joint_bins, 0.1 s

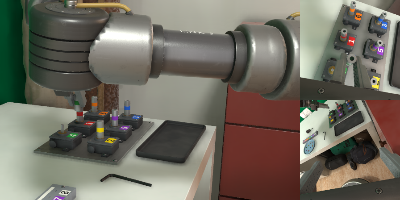R joints 97 18 -59 105 -65 17 -59, 451 78 1021, -8 81 -59, 93 -16 -34, 110. L joints 84 115 -75 95 -60 17 -104, 323 738 836, 64 -2 -76, -2 -100 1, 15. Torso joints 513. Camera -583 427 1098, 95 15 -26, 16 -99 3

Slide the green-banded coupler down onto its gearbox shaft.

128 128 128 128 128 128 128 255 127 129 126 123 130 131 124 0 128
